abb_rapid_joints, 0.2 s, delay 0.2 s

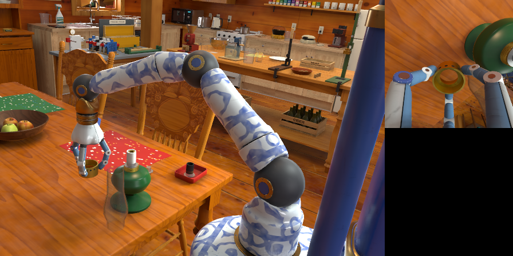R joints 24 49 43 74 -33 68 -154, 623 2 144, 2 1 -100, -100 10 -2, 53, tips 0 -35 146, 30 18 146, -29 17 145. Torso joints 498. Base. Camera -32 684 654, 39 -84 -37, -89 -45 8
MoveAbsJ [24.3,49.2,42.8,74.3,-33.5,68.0,-154.2], vmax, fine, tool0;
g_MoveTo 53.4;
Set_thumb [0.0,-35.0,146.0];
Set_index [30.4,17.8,145.9];
Set_middle [-29.1,17.2,145.4];
Set_torso [497.6];
Set_base [0.0,0.0,0.0];

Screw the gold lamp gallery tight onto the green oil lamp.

MoveAbsJ [36.9,36.6,48.2,82.0,-27.6,73.3,-164.2], vmax, fine, tool0;
g_MoveTo 38.4;
Set_thumb [0.0,-19.4,141.2];
Set_index [11.5,6.0,139.2];
Set_middle [-11.2,6.8,139.0];
Set_base [0.2,-0.1,0.0];
